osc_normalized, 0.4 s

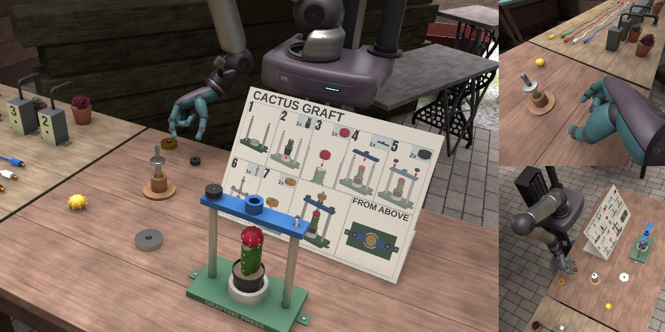R 245 -253 911, 57 21 -79, 30 -95 -4, 31, tips 15 15 124, 15 78 125, 6 43 74, -10 40 66, -22 39 60. Base. Camera 1140 333 1479, -78 -35 -52, -44 90 5

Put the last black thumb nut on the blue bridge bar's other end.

[-0.158, 0.005, -0.109, -0.013, -0.074, 0.106, 0.36, 0.000, 0.000, 0.000, 0.000, 0.000, 0.000, 0.000, 0.000, 0.000, 0.000, 0.000, 0.000, 0.000, 0.000, 0.000, 0.000, 0.000, 0.000]
